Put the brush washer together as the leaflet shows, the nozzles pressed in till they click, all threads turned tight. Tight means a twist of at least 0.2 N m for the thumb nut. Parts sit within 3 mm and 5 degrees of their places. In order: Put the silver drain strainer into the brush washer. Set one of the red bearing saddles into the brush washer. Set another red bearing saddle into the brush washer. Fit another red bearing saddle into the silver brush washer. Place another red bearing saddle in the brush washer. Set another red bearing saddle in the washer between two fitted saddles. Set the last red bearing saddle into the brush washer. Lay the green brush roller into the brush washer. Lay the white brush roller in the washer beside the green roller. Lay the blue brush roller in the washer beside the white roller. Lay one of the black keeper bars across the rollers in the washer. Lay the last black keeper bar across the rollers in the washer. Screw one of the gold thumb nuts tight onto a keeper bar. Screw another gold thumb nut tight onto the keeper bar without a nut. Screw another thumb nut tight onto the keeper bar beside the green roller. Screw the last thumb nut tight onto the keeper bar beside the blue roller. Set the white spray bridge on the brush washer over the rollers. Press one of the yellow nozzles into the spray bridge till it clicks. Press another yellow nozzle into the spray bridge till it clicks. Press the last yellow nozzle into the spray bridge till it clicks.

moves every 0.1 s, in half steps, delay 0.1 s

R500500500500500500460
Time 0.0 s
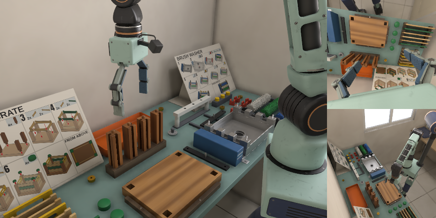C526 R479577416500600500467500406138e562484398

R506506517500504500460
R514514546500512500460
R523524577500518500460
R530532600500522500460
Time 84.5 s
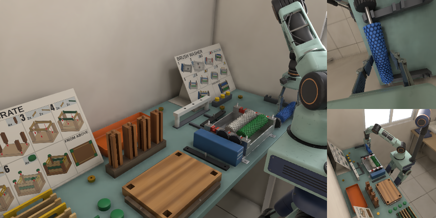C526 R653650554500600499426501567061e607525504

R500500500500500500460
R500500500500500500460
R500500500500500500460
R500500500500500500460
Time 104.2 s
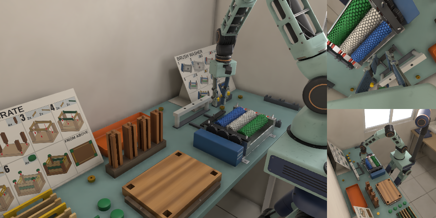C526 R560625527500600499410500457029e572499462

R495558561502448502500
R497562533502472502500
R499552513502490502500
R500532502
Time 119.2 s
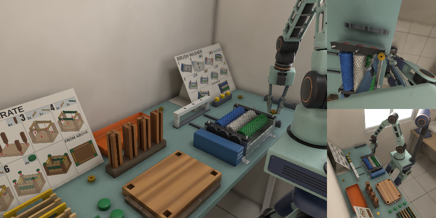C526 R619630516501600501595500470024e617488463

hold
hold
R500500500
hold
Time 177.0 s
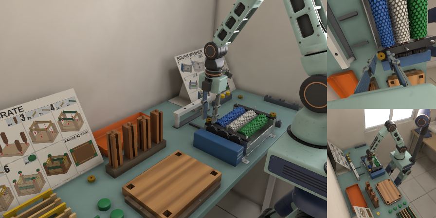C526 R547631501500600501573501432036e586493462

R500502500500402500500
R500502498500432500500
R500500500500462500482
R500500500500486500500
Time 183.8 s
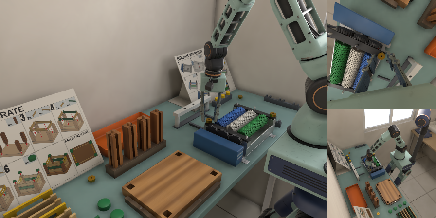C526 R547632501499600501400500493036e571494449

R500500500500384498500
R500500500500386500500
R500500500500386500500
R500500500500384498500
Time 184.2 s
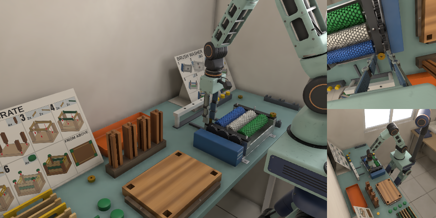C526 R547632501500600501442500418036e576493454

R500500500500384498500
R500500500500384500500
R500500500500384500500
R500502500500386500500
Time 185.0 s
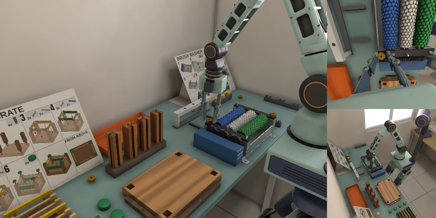C526 R547632501500600500586501449036e586493463

R500500500500434500500
R500500500500462500482
hold
hold
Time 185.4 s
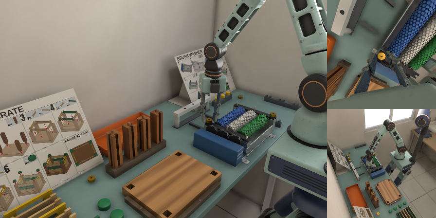C526 R547632501500600500599500514036e590493466

hold
hold
hold
R500500498500500500493
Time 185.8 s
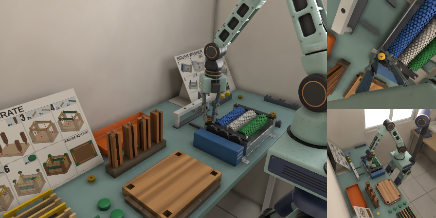C526 R547632501500600500599500515024e590494466

R500500498500500500504
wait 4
R500500498500540500500
R500500498500582500500
R500500498500600500500
R500500498500608502500
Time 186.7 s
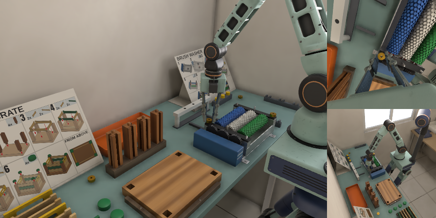C526 R547632501500600500600500493024e588493465

R500500498500612502500
R500500498500612500500
R500500498498612500500
R500500498498612500500
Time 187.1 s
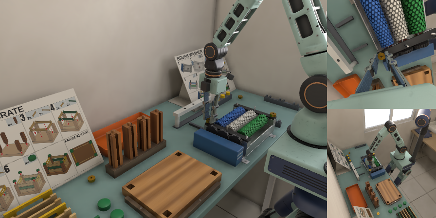C526 R547632501500600501563501422024e583493461

R500500498500612500500
R500500498500612500500e472502476
R500500498500610500500
R500500498500612500500
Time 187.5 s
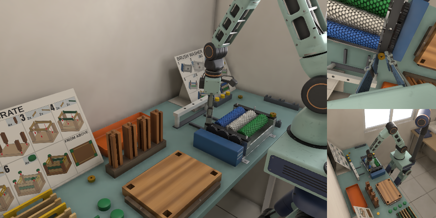C526 R547632501500600500472500404024e578493456

R500500498500612502500
R500500498500612502500
R500500498500610500500
R500500498498612500500
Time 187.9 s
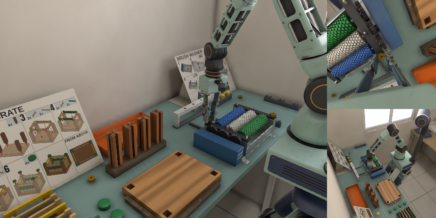C526 R547632501500600501409500458024e573494452

R500500498500612500500
R500500498500612500500e469512472
R500500498500612502500
R500500498500610502500
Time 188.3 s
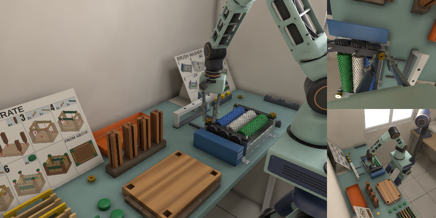C526 R547632501500600500409500542024e566496446

R500500498500612502500
R500500498500612500500
R500500498500612500500e462522468
R500500498500612500500
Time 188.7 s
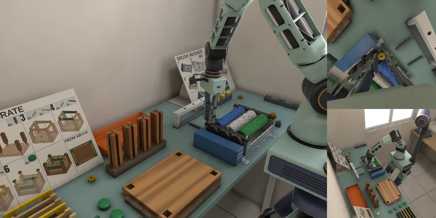C526 R547633501500600500471500596024e560499441

R500500498500612500500
R500500498500612500500
R500500498500610500500
R500500498500610500500
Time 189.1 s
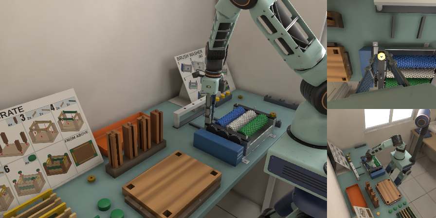C526 R547633501500600500553500585024e552505435

R500500498502602500500
R500500498502586500500
R500500498500552500500
R500500500498518500490
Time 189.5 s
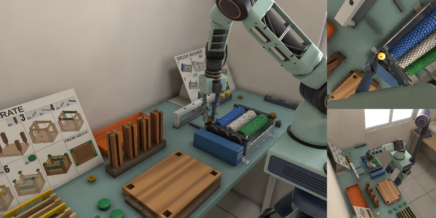C526 R547633501500600501597500526026e546511429

hold
hold
hold
hold
R500500500500518502500
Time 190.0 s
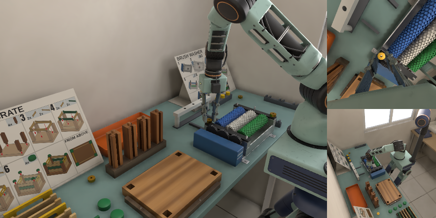C526 R547632501500600500598500519025e545512429

R500500500500534502500
R500500498500526500500
hold
hold
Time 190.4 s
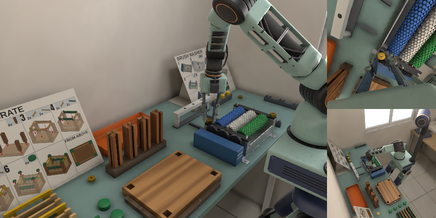C526 R547632501499600500600501502025e544513428

R500500500500500500511
hold
hold
hold
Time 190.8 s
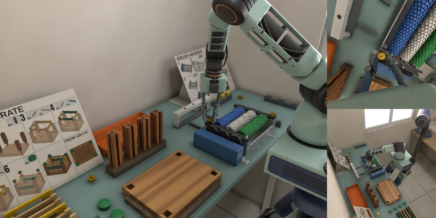C526 R547632501499600500600501502031e544513428

R500500500500494500500e495504497
R500498500500464500500
R500498500500432498500
R502498502500414498500
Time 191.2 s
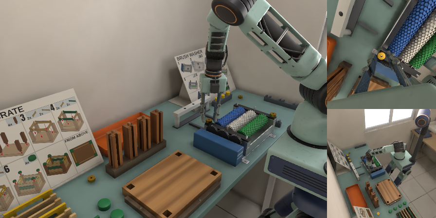C526 R547632501499600500599501514036e544512428

R500498500500404500500
R500500500500402500500
R500500500500402500500
R500500500500402500500
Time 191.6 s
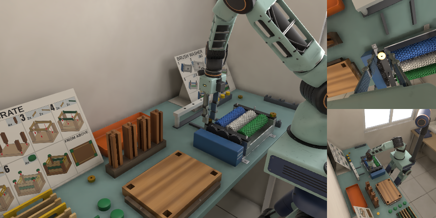C526 R547632501500600500567500574036e551506433

R500502500500402500500
R500502500500400498500
R500502500500406498500
R500500500500430500500e517490513
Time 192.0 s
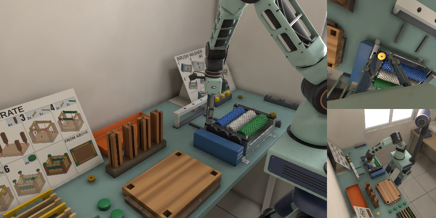C526 R547632501500600500497500600036e558501439

R500500500500456500482
R500500500500478500500
hold
hold
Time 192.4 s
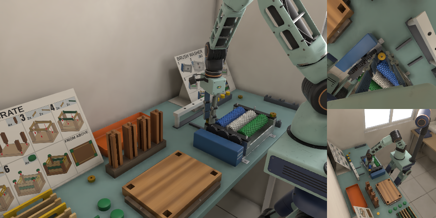C526 R547632501500600501460499592026e560499441

hold
R502500498500502500492
hold
hold
R502500500500524500500
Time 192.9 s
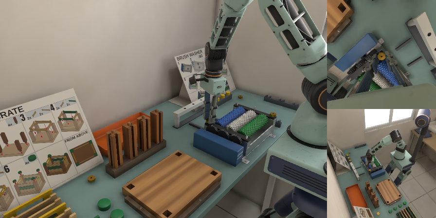C526 R547632501500600500460499591025e560499441

R502500500500544500500
R500500498500534500500
R500500498
hold
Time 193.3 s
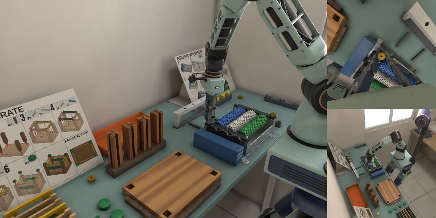C526 R547633501500600501479499598026e559500440

hold
R500500498500526500500
R500500498500544500500
R502500500500532500500
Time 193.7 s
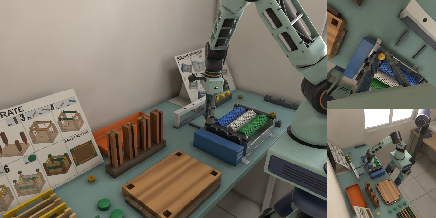C526 R547633501500600501492499600026e558500439

hold
hold
R500500498498540500500
R500500498498582500500
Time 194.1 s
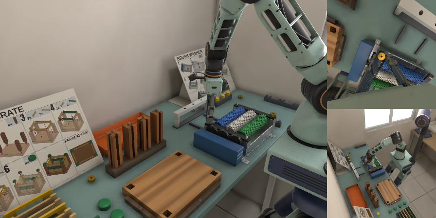C526 R547633501500600501501499600025e557501438

R500500498500600500504
R500500498502612500500
R500502498500616502490
R498502500500612502500
